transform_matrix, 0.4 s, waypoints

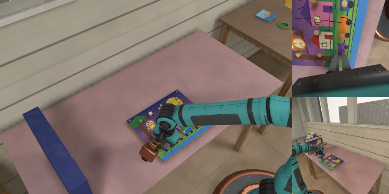R 471 344 28, 0 0 -100, -91 -42 0, 10. Camera -29 746 1099, 56 -33 -76, -51 -86 0
matrix: 0.415 -0.910 0.002 0.471 -0.910 -0.415 -0.004 0.344 0.004 0.000 -1.000 0.028; gripper: 0.010

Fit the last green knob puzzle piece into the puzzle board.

matrix: 0.412 -0.911 0.003 0.471 -0.911 -0.412 -0.003 0.344 0.004 -0.002 -1.000 0.028; gripper: 0.026
